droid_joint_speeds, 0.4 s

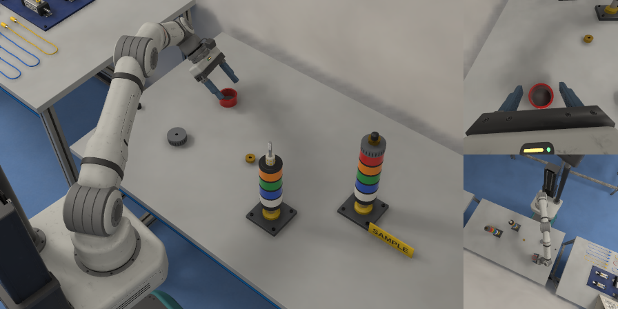R joints -35 66 59 -43 78 -53, 682 252 823, 19 -69 -70, -96 -27 0, 75. Torso joints 459. Base. Camera -240 -897 2194, 41 51 -75, 74 -67 -6

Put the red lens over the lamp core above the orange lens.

[-0.01, 0.04, -0.06, 0.01, 0.03, -0.02, 0.32, 0.000, 0.000, 0.000, 0.000]
